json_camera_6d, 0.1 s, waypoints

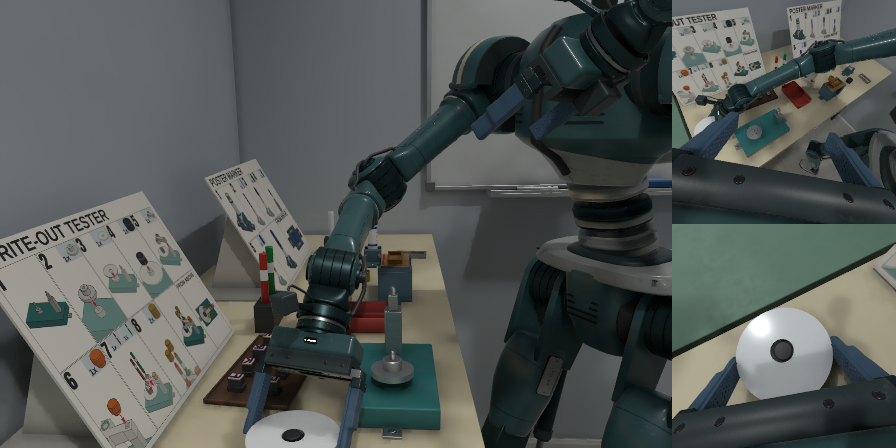R -47 247 669, -21 88 -42, -93 -5 36, 108. L 212 -114 675, -52 49 70, 77 -9 63, 110. Base. Camera 402, -3 -98 -20
{"right": {"position": [-0.047, 0.247, 0.669], "rotation": [-0.296, -0.470, -0.831, -0.931, -0.051, 0.360], "gripper": 0.108}, "left": {"position": [0.212, -0.114, 0.675], "rotation": [-0.377, -0.867, 0.327, 0.768, -0.094, 0.634], "gripper": 0.110}, "base": [0.000, 0.000, 0.000]}

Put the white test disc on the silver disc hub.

{"right": {"position": [-0.043, 0.205, 0.664], "rotation": [-0.288, -0.469, -0.835, -0.936, -0.046, 0.349], "gripper": 0.099}, "left": {"position": [0.212, -0.114, 0.675], "rotation": [-0.377, -0.867, 0.327, 0.768, -0.094, 0.634], "gripper": 0.110}, "base": [0.000, 0.000, 0.000]}
